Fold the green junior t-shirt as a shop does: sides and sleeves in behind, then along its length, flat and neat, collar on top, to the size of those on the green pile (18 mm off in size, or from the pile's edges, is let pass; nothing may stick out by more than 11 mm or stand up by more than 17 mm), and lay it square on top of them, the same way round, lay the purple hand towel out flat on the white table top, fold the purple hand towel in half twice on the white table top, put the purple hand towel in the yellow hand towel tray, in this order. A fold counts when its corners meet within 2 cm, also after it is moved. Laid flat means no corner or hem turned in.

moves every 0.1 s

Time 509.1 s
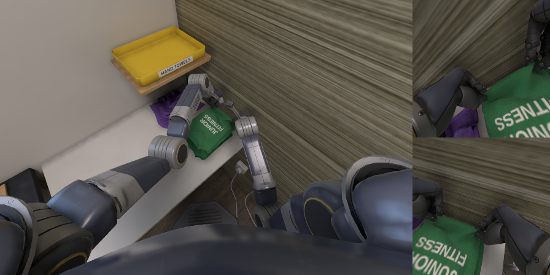C560 R534650362464587533573505568000t516537625i521552626m507553626r488547622l472549609e551630254 L511650388492600500431495428000t514464625i521449626m501449626r487453621l472451609e473598297 E494560

R500502499501500498500 L499503499502500498500
R499504499502500498500 L499504499503500497500
R499505498503500497500 L499505499503500497500
R499505498504500497500 L500505499503500497500
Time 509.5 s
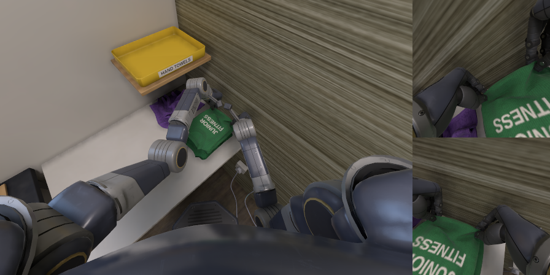C560 R535652362467587536573500568000t516537625i521552626m507553626r488547622l472549609e551630252 L511653388496600504430500428000t514464625i521448626m501449626r487453621l472451609e472601295 E494560

R499505499504500497500 L500505499504499497500
R499504499503500497500 L499504499504500497500
R498504498503500497500 L498504499503500497500
R498503498503500497500 L498503499502500497500
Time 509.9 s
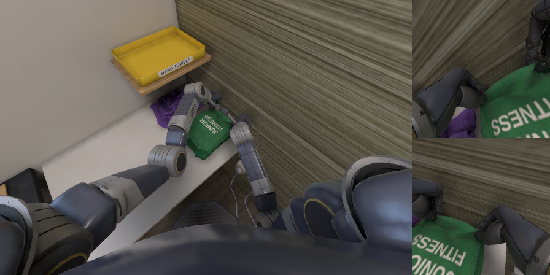C560 R534654362471587540573493568000t516537625i521552626m507553626r488547622l472549609e552630249 L511655389501600509431507428000t514464625i521448626m501449626r487453621l472451609e471604293 E494560

R499502499 L499503499502500498500
R500501499501500499500
hold
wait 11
Lt507454474
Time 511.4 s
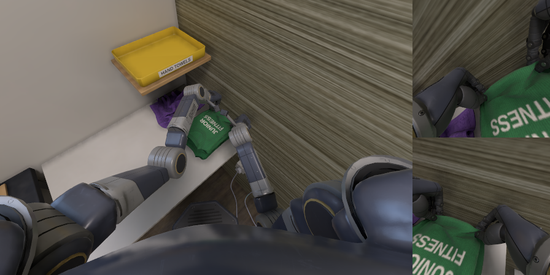C559 R535654362472587541573491568000t516537625i521552626m507553626r488547622l472549609e552629249 L511655389502599510431509428000t514464625i521448626m501449626r487453621l472451609e471605292 E494560

R500500500500500499500t505542477i497477489m498488493r499502500l500503501 L499500499501500499500t506460479i497524488m503510494r500497501l500498500
R500499500501500498500t501520491i499497498m497500497r499512501l498510501 Lt503481492i499506496m502499497r499488501l499490501
Rt499494498i499512499m498513499r499520500l499517501 L500500499501500499500t501506499i500488499m502485500r499480500l499483501
R500498499501500499500t499485499i499516499m498516499r500516500l500518500 L500499500501500499500t500514500i499483499m502483500r500481500l500482500
